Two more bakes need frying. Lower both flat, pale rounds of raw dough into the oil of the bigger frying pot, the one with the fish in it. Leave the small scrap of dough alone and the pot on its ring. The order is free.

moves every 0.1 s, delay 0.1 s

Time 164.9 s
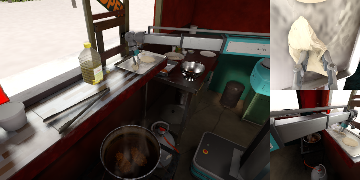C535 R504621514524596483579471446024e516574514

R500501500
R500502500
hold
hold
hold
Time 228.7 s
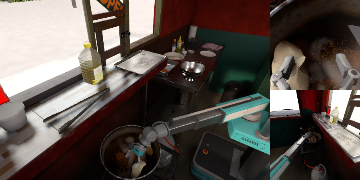C535 R495707370443568454437500577070e546674401

hold
hold
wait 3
R501504499502499498500
R501509499504499494500
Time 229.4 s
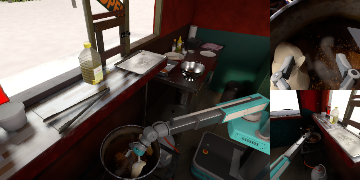C535 R495707370444569454436500577070e546674400

R500513498507500491500
R499516498509500489500
R499517497510500488500
R499515497510500488500
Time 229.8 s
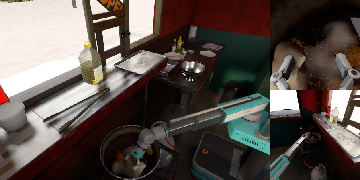C535 R494714369456582463436500577070e540674395

R499512495509498490500
R498508493507496492500
R497505492504492495500
R497503492502488497500
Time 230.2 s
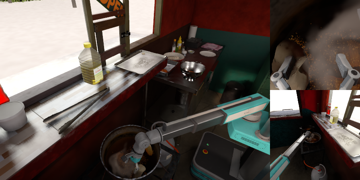C535 R493718366468590470431500573070e533674390

R497501492501485498500
R497500491500484500500
R497500491500483500500
R497500491500482500500
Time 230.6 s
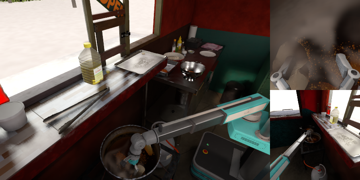C535 R492718363477590464416500555069e527674388

R497500491500481500500
R498500492500481500500
R499500492500482500500
R499500492499482500500
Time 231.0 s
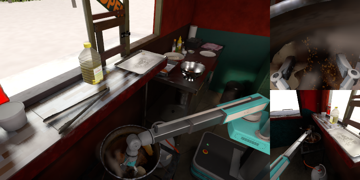C535 R491718359487591460404499529070e521674387

R500499492499483500500
R500500494500484500500
R501499496500487499500
R500500497500490499500
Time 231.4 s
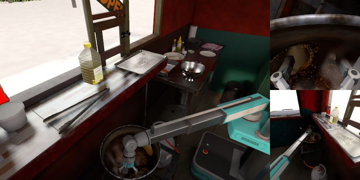C535 R491718356497590457400500506070e516674385

R500500498500495500500
hold
R500500500500500500500
hold
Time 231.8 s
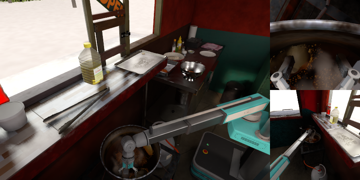C535 R491718356499590457400500501070e515674385

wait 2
R500499500
R500495500e500495500
R500487500e500487500
R500480500e500481500
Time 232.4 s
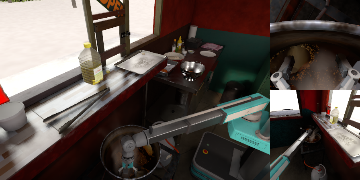C535 R491716356499590457400500501070e515671385

R500481500e500481500
R500487500e500487500
hold
hold
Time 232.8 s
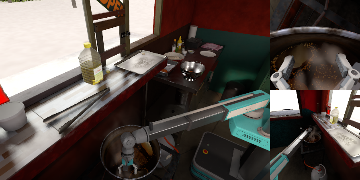C535 R491710356499590457400500501070e515666385

hold
hold
R501500506501499500500
R502501512501497500500
R503501519502494499500
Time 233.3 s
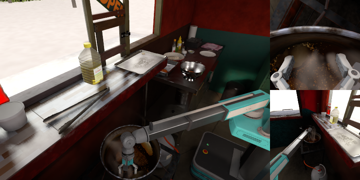C535 R491710358500591458400500500070e515666387

R504502525503491499500
R504502529503489499500
R506502530503488499500
R507502530503488499500
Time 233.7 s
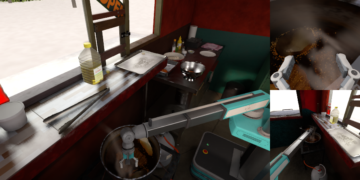C535 R493711368507592462401501486070e514666395

R507502531504487499500
R508502530504486498500
R509502530505486498500
R509502530505486498500
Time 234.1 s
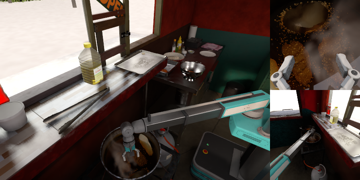C535 R497712382515594469406505467070e514666404

R510501529505485498500
R511501529505484499500
R511501528505485499500
R512501525505486500500
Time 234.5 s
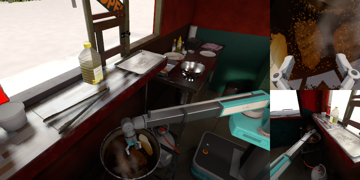C535 R501712395523595481416509446070e515666410

R512501523505487500500
R513501521505488500500
R512501519504488500500
R511500517504489501500
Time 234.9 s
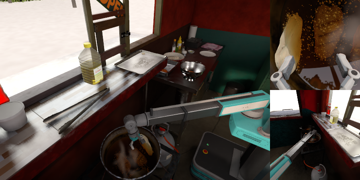C535 R507713405526596492428514432070e519666414

R510500516504490501500
R510500514503491501500
R508501510503493501500
R505501507502495500500
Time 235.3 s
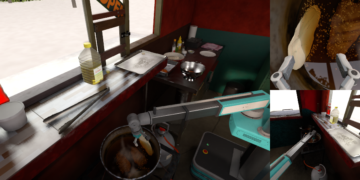C535 R511713411524597501439516423070e524666416

R503500504501497500500
hold
hold
R500500500
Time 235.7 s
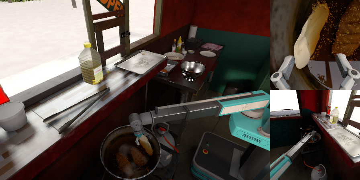C535 R512713413524597503441517421070e525666416

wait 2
R500505500e500505500
R500512500e500512500
R500517500e500517500
R500515500e500515500
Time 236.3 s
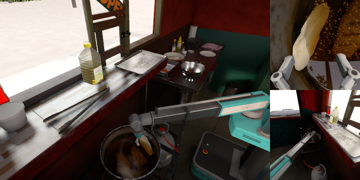C535 R512717413524597503441517421070e525670416

R500508500e500508500
hold
hold
hold
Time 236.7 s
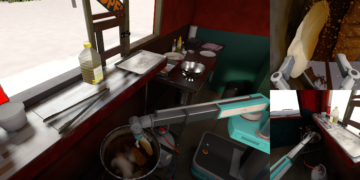C535 R512720413524597503441517421070e525672416

hold
R499500499
R498500498
R497500497
R495500496
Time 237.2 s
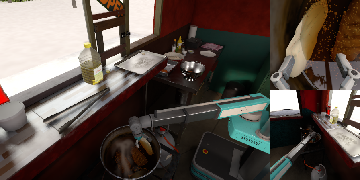C535 R511720412524597503441517421070e524672416

R494500494
R493500493
R492500493
R491500493
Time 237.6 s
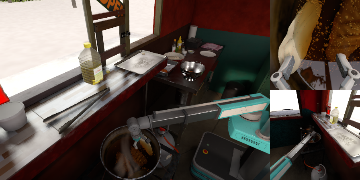C535 R508720409524597503441517421070e521672413

R491500492
R491500491
R491500492
R491500492
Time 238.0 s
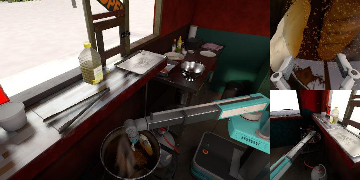C535 R504720406524597503441517421070e517672410

R492500493
R493500494
R495500496
R496500497
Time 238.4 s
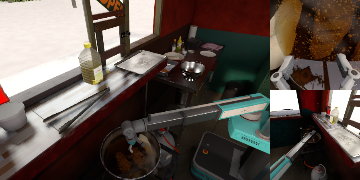C535 R501720403524597503441517421070e514672407

R498500498
hold
hold
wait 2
R500497500
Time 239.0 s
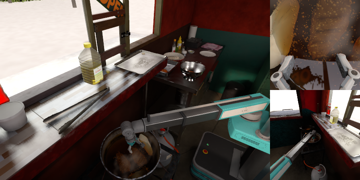C535 R500720403524597503441517421070e513672407

R500491500e500492500
R500486500e500486500
R500485500e500485500
R500490500e500490500
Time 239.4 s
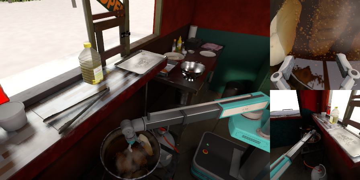C535 R500715403524597503441517421070e513668407

hold
hold
hold
hold
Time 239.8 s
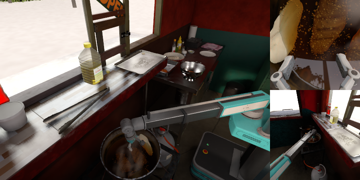C535 R500714403524597503441517421070e513667407

R502499502502504500460
R504499504505508501460
R507499508510516501460
R510499512514523502460
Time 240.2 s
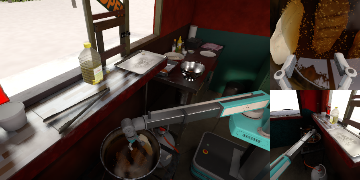C535 R502714405524597508431523431057e515666407

R512498513516525503460
R512498513516525504460
R512497512516525505460
R512496512516526506500
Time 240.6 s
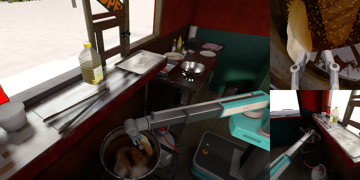C535 R507713410524595521410530468021e520667406

R512495512515526507500
R511495513515525508500
R511495513516525509500
R511495513515524509500
